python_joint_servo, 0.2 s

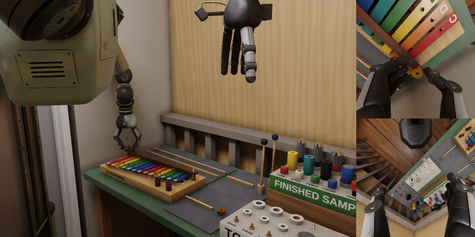R joints 132 18 -105 117 -71 35 99, 409 -33 466, 0 0 -100, 0 100 0, 126, tips 0 -75 145, 23 74 147, 0 74 147, -23 74 147. L joints 52 111 -121 97 -21 7 74, 76 662 83, 1 -1 -100, -100 5 -1, 33, tips 0 27 145, 23 -23 146, 0 -24 146, -23 -23 146. Torso joints 912. Base. Camera 251 -705 531, 3 97 -24, 100 -4 -3
right.servo_j([2.300, 0.321, -1.827, 2.038, -1.231, 0.608, 1.733])
right.gripper.move(0.126)
right.move_thumb(0.000, -0.075, 0.145)
right.move_index(0.023, 0.074, 0.147)
right.move_middle(0.000, 0.074, 0.147)
right.move_ring(-0.023, 0.074, 0.147)
left.servo_j([0.901, 1.930, -2.110, 1.692, -0.375, 0.114, 1.283])
left.gripper.move(0.033)
left.move_thumb(0.000, 0.027, 0.145)
left.move_index(0.023, -0.023, 0.146)
left.move_middle(0.000, -0.024, 0.146)
left.move_ring(-0.023, -0.023, 0.146)
torso.move(0.912)
base.move(0.000, 0.000, 0.000)

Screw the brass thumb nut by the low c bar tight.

right.servo_j([2.299, 0.321, -1.828, 2.039, -1.231, 0.607, 1.734])
left.servo_j([1.018, 1.954, -2.165, 1.685, -0.440, 0.101, 1.712])
left.move_thumb(0.000, 0.026, 0.145)
left.move_index(0.023, -0.024, 0.146)
